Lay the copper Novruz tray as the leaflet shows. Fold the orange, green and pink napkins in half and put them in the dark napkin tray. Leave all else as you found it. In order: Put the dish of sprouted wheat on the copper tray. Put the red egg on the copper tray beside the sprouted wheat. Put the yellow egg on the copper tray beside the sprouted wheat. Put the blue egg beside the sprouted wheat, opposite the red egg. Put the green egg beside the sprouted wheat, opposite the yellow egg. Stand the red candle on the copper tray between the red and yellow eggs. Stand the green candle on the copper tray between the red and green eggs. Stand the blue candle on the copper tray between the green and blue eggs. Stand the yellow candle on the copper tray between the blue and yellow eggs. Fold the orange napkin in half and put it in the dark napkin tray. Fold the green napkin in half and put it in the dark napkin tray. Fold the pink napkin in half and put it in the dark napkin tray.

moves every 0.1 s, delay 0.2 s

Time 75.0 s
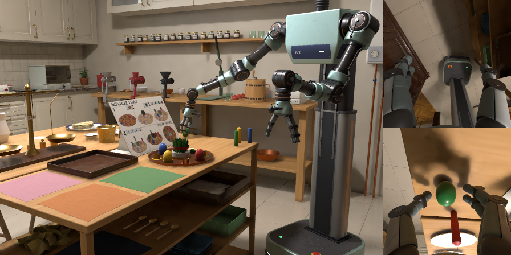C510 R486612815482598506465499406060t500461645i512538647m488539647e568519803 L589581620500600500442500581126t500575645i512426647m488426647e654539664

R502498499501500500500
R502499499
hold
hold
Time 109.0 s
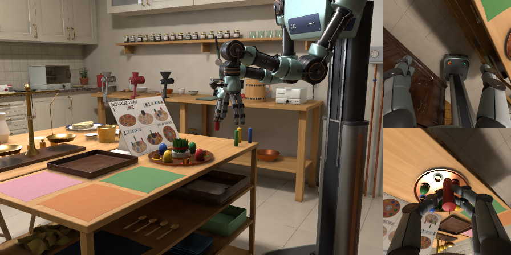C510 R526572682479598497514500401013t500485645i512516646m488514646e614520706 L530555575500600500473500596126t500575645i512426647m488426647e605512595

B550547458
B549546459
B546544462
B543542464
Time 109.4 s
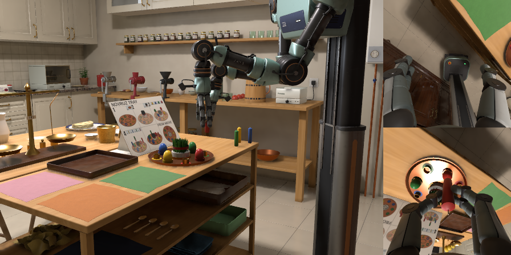C510 R514572671479598500501500400013t500484645i512515646m488513646e605520682 L504555564500600500486500599126t500575645i512426647m488426647e581512573

B541539466
B537535469
B534533471
B530529475
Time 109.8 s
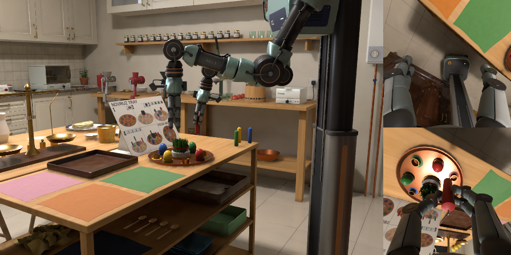C510 R503572662479598503490500401013t500484645i512515646m488513646e595520664 L481555557500600500497500600126t500575645i512426647m488426647e559513558

B525525479
B520520483
B515516486
B511511490
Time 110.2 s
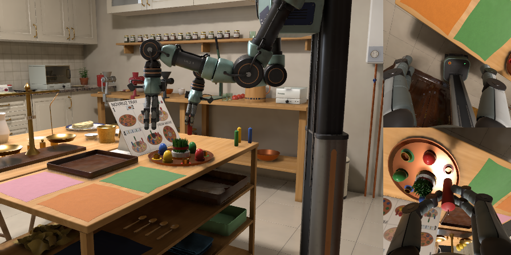C510 R494572657480598504482500402013t500484645i512515646m488513646e586520651 L464555554500600500505500600126t500575645i512426647m488426647e543513549

B506506495
hold
hold
hold
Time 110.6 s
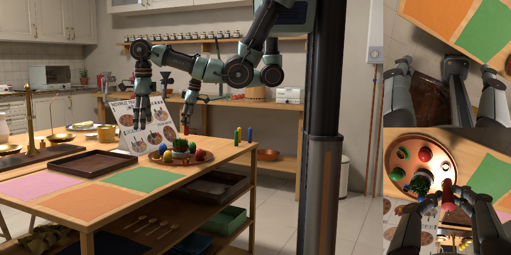C510 R491572656480598505479500402013t500484645i512515646m488513646e583520647 L458555553500600500508500600126t500575645i512426647m488426647e536513546

hold
hold
hold
R501502500
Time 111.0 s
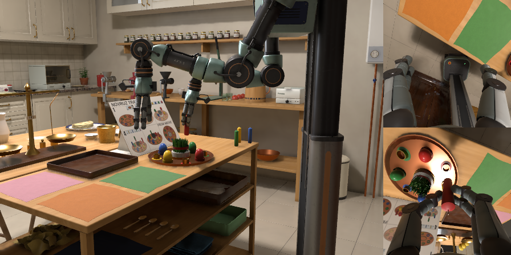C510 R492572656480598505479500402013t500484645i512515646m488513646e583520647 L459554554500600500508500600126t500575645i512426647m488426647e536513546

R501506501
R501513501
R500519501
R500525502
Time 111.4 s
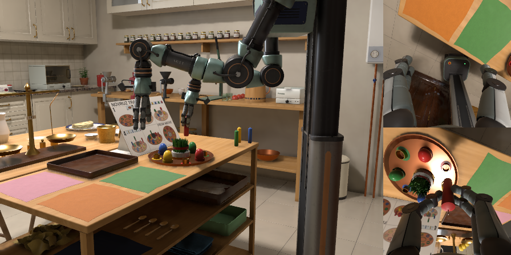C510 R491574656480598505479500402013t500484645i512515646m488513646e583520647 L458555554500600500508500600126t500575645i512426647m488426647e536513546

R500527502499500500500
R500528502t500511496m500493498
R500529503
R500526502500500500500
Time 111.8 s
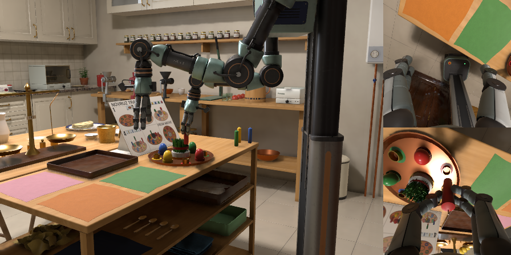C510 R491584657480598504479500402013t500484645i512515646m488513646e582520648 L458555554500600500508500600126t500575645i512426647m488426647e536513546

R500522502
R500514501500500500500
R501509500
hold
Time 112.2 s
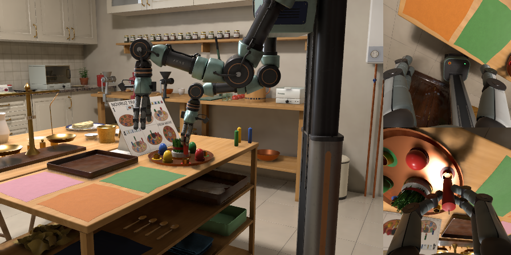C510 R490596658480598504479499402013t500485645i512515646m488514647e579521649 L458554554500600500508500600126t500575645i512426647m488426647e536513546

R501500500
R501499500
hold
hold
R501500499
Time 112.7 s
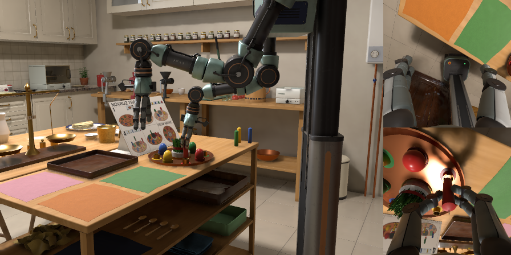C510 R490598658480598504479500402013t500485645i512515646m488514647e579521650 L458555554500600500508500600126t500575645i512426647m488426647e536513546

R501501499
R501502499499500499500
R501502499
R501503499500500500500
R501503499
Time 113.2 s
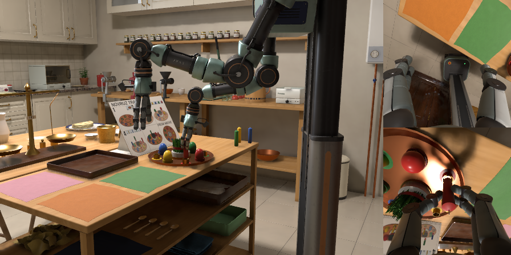C510 R490599658481598503479499402013t500485645i512515646m488514647e578521650 L458555554500600500508500600126t500575645i512426647m488426647e536513546

R501503500
R501503500
R501503500
R501503499
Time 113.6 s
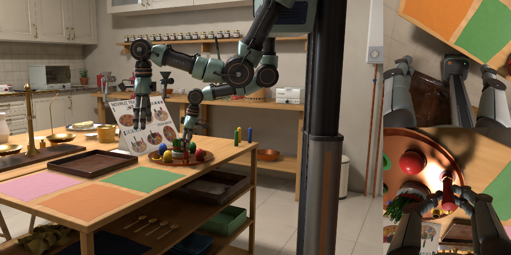C510 R491601658481598503479499402013t500485645i512515646m488514647e578521650 L458555554500600500508500600126t500575645i512426647m488426647e536513546

R501503499
R501503500
R501503500
R501503500
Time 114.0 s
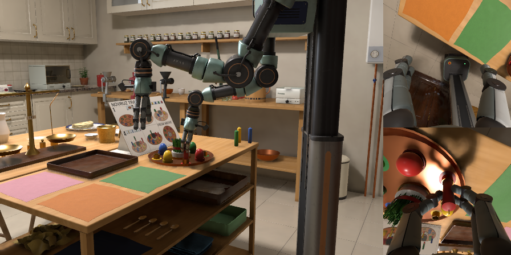C510 R491603658481598503479499402013t500485645i512515646m488514647e577521650 L458555554500600500508500600126t500575645i512426647m488426647e536513546

R501503500
R501503499
R501504499
R501503500
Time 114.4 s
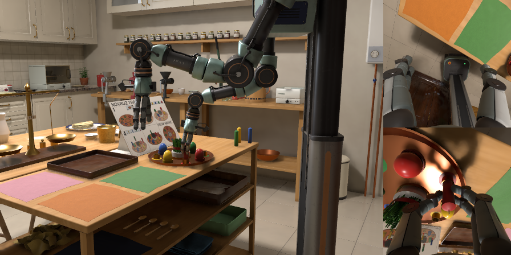C510 R491605658481598503479499402013t500485645i512515646m488514647e577521650 L458555554500600500508500600126t500575645i512426647m488426647e536513546

R501502500
R501502500
R501499500
hold
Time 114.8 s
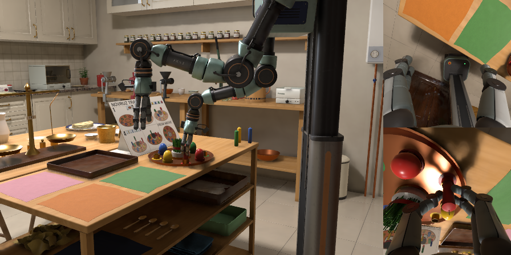C510 R490606658481598503479499402013t500485645i512515646m488513647e576521650 L459554554500600500508500600126t500575645i512426647m488426647e536512546

hold
hold
hold
hold
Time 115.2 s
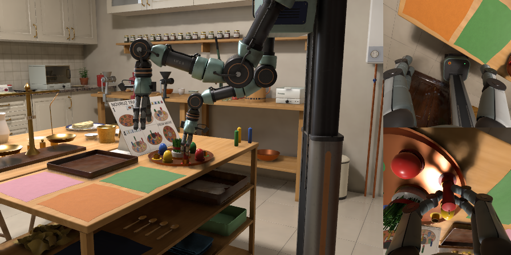C510 R490606658481598503479499402013t500485645i512515646m488513647e576521650 L458555554500600500508500600126t500575645i512426647m488426647e536513546

Rt500507498i500494498m500494498
Rt500502499i500498499m500498499
Rt500499500i500501500m500501500
Rt500498500i500502500m500502500
Rt500497500i500503500m500504500
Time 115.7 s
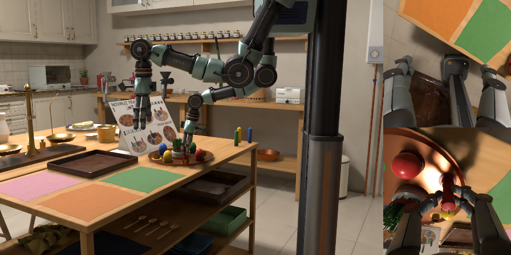C510 R490606658481598503479499402015t500484646i512516646m488514647e576521650 L458555554500600500508500600126t500575645i512426647m488426647e536513546

Rt500496500i500505500m500505500
Rt500488500i500513500m500514500
Ri500509500m500511500
Ri500506500
hold
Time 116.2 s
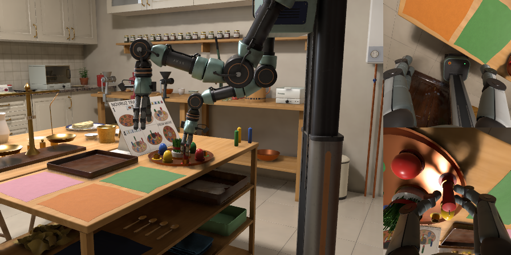C510 R491606658481598503479499402027t500478646i512522646m488521647e576521650 L458555554500600500508500600126t500575645i512426647m488426647e536513546

hold
hold
R501494499
R502488499
R502479499
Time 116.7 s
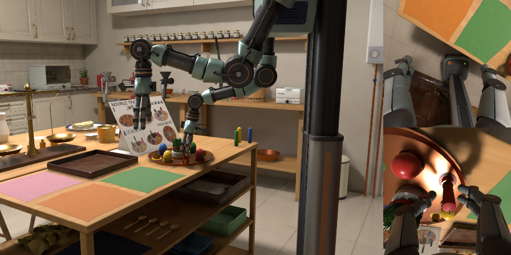C510 R491606658481598503479499402041t500470646i512528646m488528647e576521650 L458555554500600500508500600126t500575645i512426647m488426647e536513546

R503470500
R504463502
R509462506500501500500t500499500i500501500m500501500
R516472517500505500500
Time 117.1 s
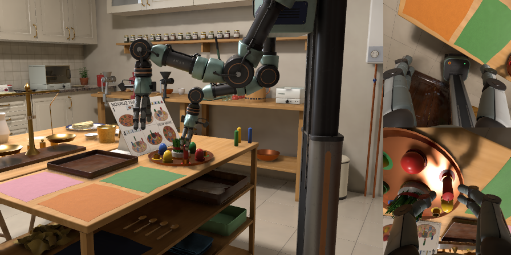C510 R491597658481598503479499402041t500470646i512528646m488528647e579521649 L458555554500600500508500600126t500575645i512426647m488426647e536513546

R523485527500509499500t500499500i500502500m500502500
R527494533500510499500m500501500
R529498535500511499500t500498500m500502500
R528499534500510500500i500501500
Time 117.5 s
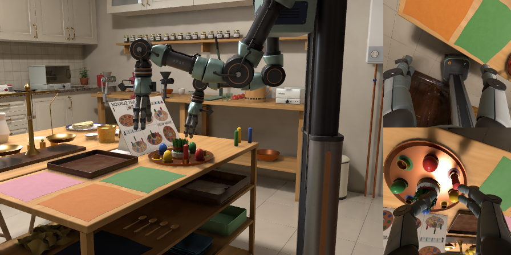C510 R497586664482598504472499404043t500470646i512529646m488529647e587520656 L458555553500600500508500600126t500575645i512426647m488426647e536513546

R528499534500510500500i500502500
R527498533500510499500
R527498533500510499500t500499500m500501500
R528498534500510500500i500501500
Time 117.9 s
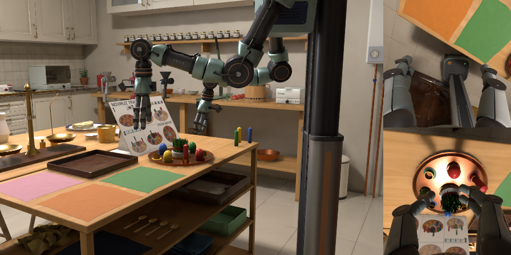C510 R509585680483598507458499409046t500468646i512531646m488531647e597513674 L458554554500600500508500600126t500575645i512426647m488426647e536512546

R529499534500510500500t500498500i500501500m500502500
R528499532500510499500i500501500
R529499534500510499500
R528499534500511500500
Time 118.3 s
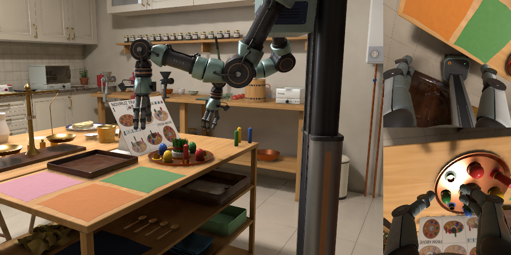C510 R521585694485598509445499417048t500467646i512532646m488532647e605502692 L458554554500600500508500600126t500575645i512426647m488426647e536512546

R527499533500511500500
R527500533500511500500
R527500533500512500500i500501500
R528500534499512499500
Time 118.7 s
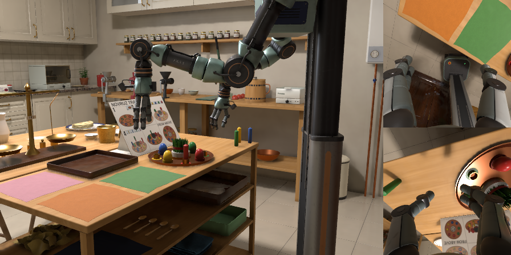C510 R532585709488599511432500427050t500466646i512533646m488533647e607485707 L458554554500600500508500600126t500575645i512426647m488426647e536512546

R528500534499512499500
R527500534500512500500
R527500534500511500500
R528500534500511500500
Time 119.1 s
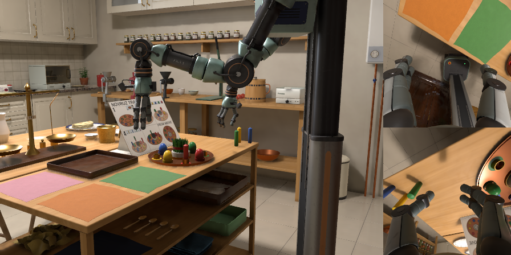C510 R544586724490599512420500440050t500466646i512533646m488533647e604470717 L458554554500600500508500600126t500575645i512426647m488426647e536512546

R527501533500511499500
R521505527500510499500
R515510521500507500500
R509512511
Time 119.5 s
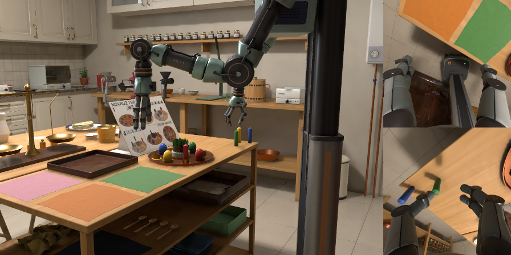C510 R555586739493599513411500454050t500466646i512533646m488533647e601461722 L458554554500600500508500600126t500575645i512426647m488426647e536512546

R504510503500501500500
R501505499
hold
R500499499
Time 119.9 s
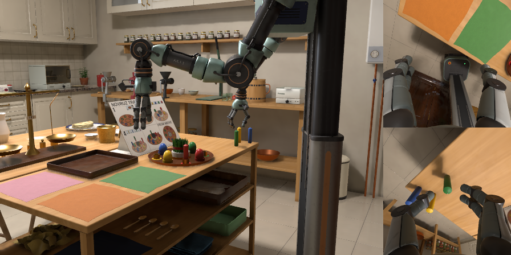C510 R559591746494599513408499460050t500466646i512533646m488533647e605468718 L459554554500600500508500600126t500575645i512426647m488426647e536512546

hold
R501499499
R501501500
R501505500t500501500m500499500
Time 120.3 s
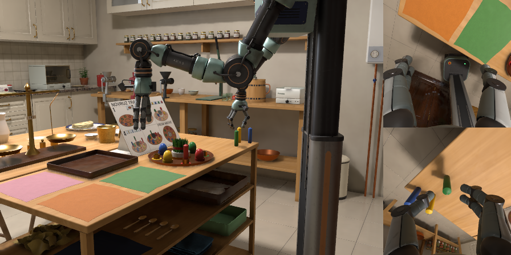C510 R559592746494599513408500460050t500466646i512533646m488533647e605469717 L458555554500600500508500600126t500575645i512426647m488426647e536512546

R500510501501500500500t500505499i500497500m500496499
R500515502t500503500m500498500
R500517503t500503500m500497500
R500517503i500497500
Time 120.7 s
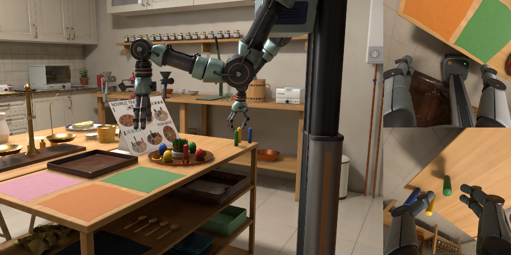C510 R559594746494599514408500460048t500467646i512533646m488532647e606474715 L458554554500600500508500600126t500575645i512426647m488426647e536512546

R500517502t500503500m500498500
R499516502t500501500
R500512501
R500507500t500499500
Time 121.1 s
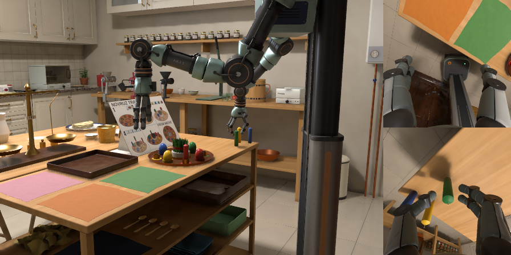C510 R558602748494599514408500460042t500471645i512529646m488529647e605485709 L458554554500600500508500600126t500575645i512426647m488426647e536512546

R501503500
hold
hold
hold
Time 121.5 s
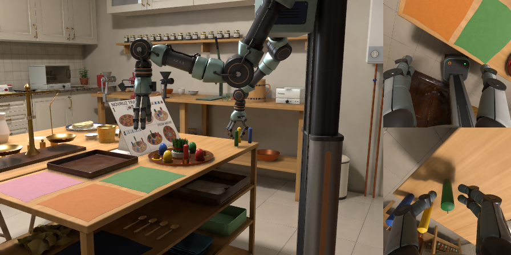C510 R558607748494599514408500460041t500471645i512529646m488529647e603490706 L458554554500600500508500600126t500575645i512426647m488426647e536512546

hold
hold
R500498499
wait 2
R501498499
hold
Rt500504500i500496500m500496500
Rt500505500i500495500m500495500
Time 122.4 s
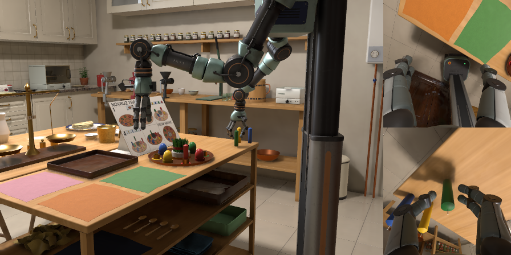C510 R558606748494599514408500460041t500470645i512529646m488529647e603489706 L458554554500600500508500600126t500575645i512426647m488426647e536512546

Rt500505500i500495500m500495500
Rt500505500i500495500m500495500
Rt500505500i500495500m500495500
Rt500505500i500495500m500495500
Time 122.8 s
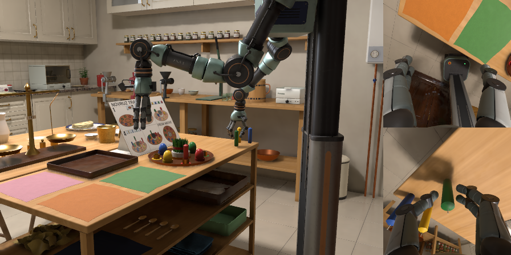C510 R558606748494599514408500460033t500475645i512525646m488524647e603489706 L458554554500600500508500600126t500575645i512426647m488426647e536512546

Rt500505500i500495500m500495500
Rt500505500i500495500m500495500
Rt500505500i500495500m500495500
Rt500505500i500495500m500495500
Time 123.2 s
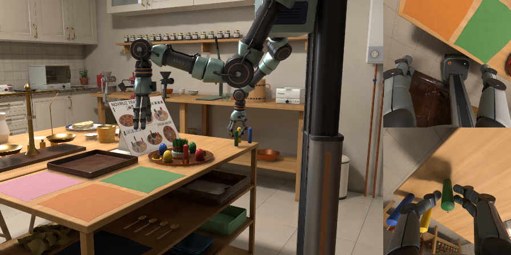C510 R558606748494599514408500460021t500481645i512519646m488519647e603489706 L458554554500600500508500600126t500575645i512426647m488426647e536512546

Rt500501500i500499500m500499500
Rt500505498i500497499m500496499
Rt500509496i500494497m500493497
Rt500511495i500492497m500492496
hold
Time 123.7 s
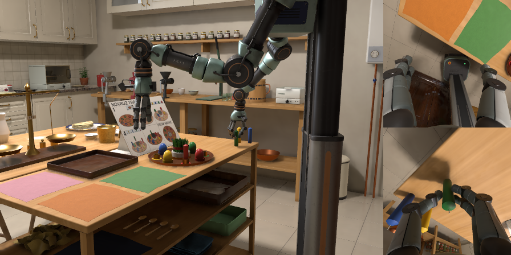C510 R558606748494599514408500460015t500484646i512516647m488516647e603489706 L458554554500600500508500600126t500575645i512426647m488426647e536512546

Rt500511496i500492497m500491497
hold
hold
R501494499
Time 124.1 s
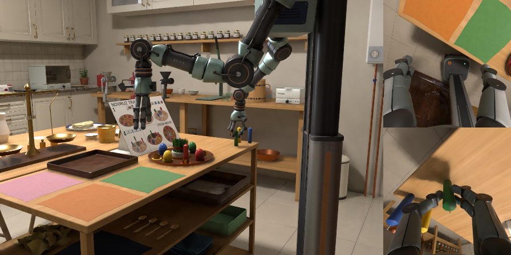C510 R558606748494599514408500460013t500485645i512515646m488515646e603489706 L458554554500600500508500600126t500575645i512426647m488426647e536512546

R501488499
R500479499
R498471497
R493468489500497500500
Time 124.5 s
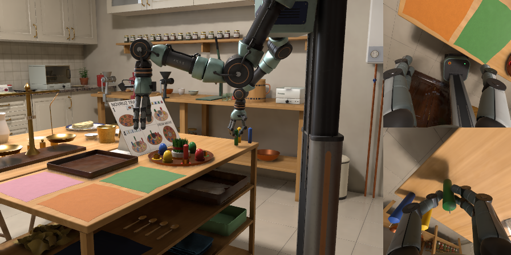C510 R558604748494599514408500460013t500485645i512515646m488515646e604487707 L458554554500600500508500600126t500575645i512426647m488426647e536512546

R486471480500494500500
R479481472500492500500
R475491467500490500500
R474496466500490500500
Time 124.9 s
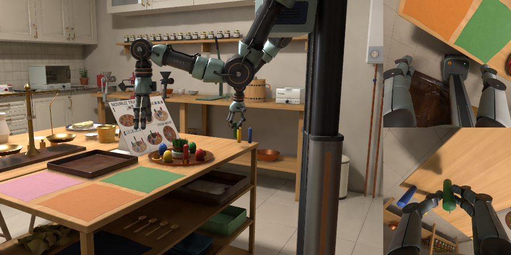C510 R555592744494599514410500456013t500485645i512515646m488515646e605473716 L459554554500600500508500600126t500575645i512426647m488426647e536512546

R473496466500489500500
R473496466500489500500
R474496466500489501500
R473496465499489501500
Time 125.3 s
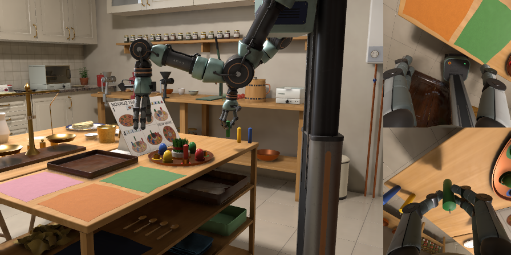C510 R543590730492599513418501443013t500485645i512515646m488515646e605477714 L458554554500600500508500600126t500575645i512426647m488426647e536512546

R473496466500490500500
R474496466500490500500
R474496466500490500500
R473496466500490500500
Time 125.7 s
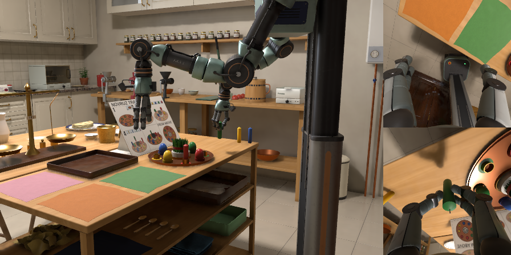C510 R532589716490599511428500431013t500485645i512515646m488515647e605488706 L458554554500600500508500600126t500575645i512426647m488426647e536512546

R474497466500490500500
R474500466500489500500
R476505469500490500500
R485516480500494500500
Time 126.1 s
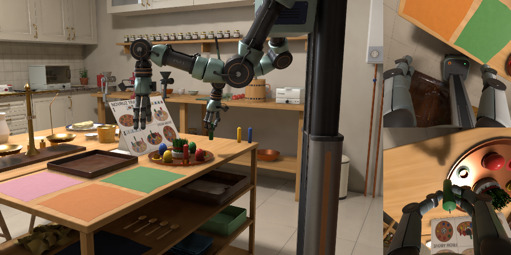C510 R520588702488599510439500421013t500485645i512515646m488515647e601501695 L458554554500600500508500600126t500575645i512426647m488426647e536512546

R494525490
R499522497
R501512500
R501505500
